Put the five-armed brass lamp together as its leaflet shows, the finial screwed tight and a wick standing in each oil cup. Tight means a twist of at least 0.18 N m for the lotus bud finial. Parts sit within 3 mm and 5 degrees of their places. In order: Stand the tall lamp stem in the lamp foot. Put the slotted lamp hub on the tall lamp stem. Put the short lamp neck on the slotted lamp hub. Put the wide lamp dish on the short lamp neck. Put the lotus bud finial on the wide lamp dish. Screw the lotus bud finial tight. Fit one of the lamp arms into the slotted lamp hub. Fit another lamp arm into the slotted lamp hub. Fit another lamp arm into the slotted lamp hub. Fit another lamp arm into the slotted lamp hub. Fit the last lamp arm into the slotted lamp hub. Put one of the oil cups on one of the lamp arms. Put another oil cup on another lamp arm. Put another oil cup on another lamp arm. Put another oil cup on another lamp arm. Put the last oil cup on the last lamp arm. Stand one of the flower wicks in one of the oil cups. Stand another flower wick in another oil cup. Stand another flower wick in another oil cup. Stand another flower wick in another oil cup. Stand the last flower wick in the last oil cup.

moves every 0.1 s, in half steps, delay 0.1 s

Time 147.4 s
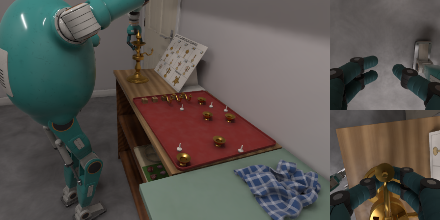C529 R458583592505598517595490530002t500490645i512510646m488510646e471506512 L348727567500600500570500428020t500519646i512482647m488482647e325598582

R500488503508500503500e513490488
R500488503508500503500e510492487
R500494500e504496493
hold
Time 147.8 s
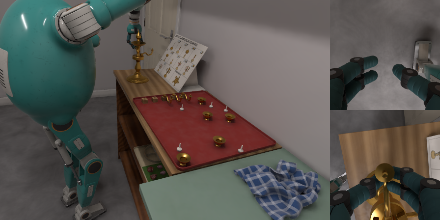C529 R458580593503597523595490529002t500490645i512510646m488510646e474504510 L348727567500600500570500428020t500519646i512482647m488482647e325599583

hold
hold
hold
hold
R501500499501498504500
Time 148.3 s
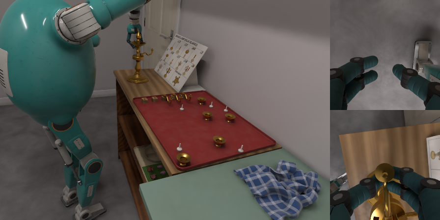C529 R458580593503597523595491529002t500490645i512510646m488510646e474504509 L348727567500600500570500428020t500519646i512482647m488482647e325599582

R503500497501496510500
R504502496501496510500
R502502496500498508500
R499506499
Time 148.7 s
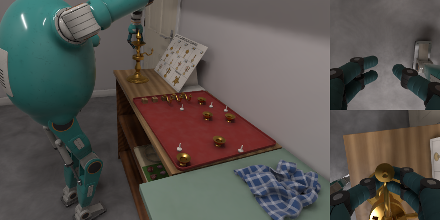C529 R458581593496597524595496531002t500490645i512510646m488510646e476505508 L348727567500600500570500428020t500519646i512482647m488482647e325599582

R500506500
R500504500
R503504500
R504504502
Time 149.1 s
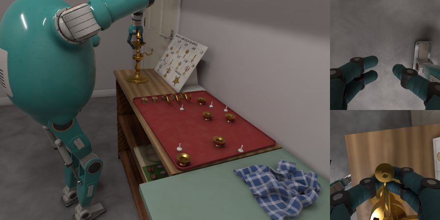C529 R458582592495597523595497531002t500490645i512510646m488510646e477507508 L348727567500600500570500428020t500519646i512482647m488482647e325599582

R504502502
R501504499
R499506499497500500500
R497508500496500498500
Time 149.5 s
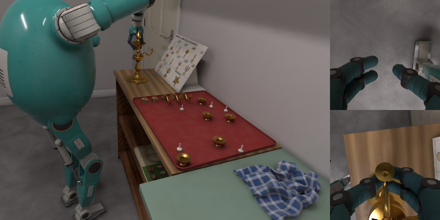C529 R458583592495597523595498531002t500490645i512510646m488510646e477507508 L348727567500600500570500428020t500519646i512482647m488482647e325599582

R497508503
R499506501
hold
hold
